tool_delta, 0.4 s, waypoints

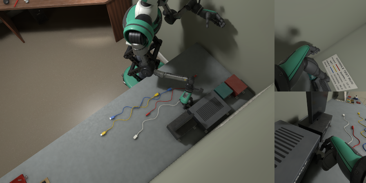R 317 1447 462, 35 88 -33, -74 5 -67, 6, tips 18 31 107, 18 60 108, 6 45 63, -10 43 56, -22 42 51. L 452 1029 880, 20 12 -97, -97 -11 -22, 96, tips 15 12 123, 21 -106 124, 4 -106 125, -13 -107 122, -28 -104 102. Base. Camera 1465, -5 92 38, 100 6 0

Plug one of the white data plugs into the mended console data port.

R507498502500500500494t503524485i506477484m500499501r500500501l500500501 L500500501
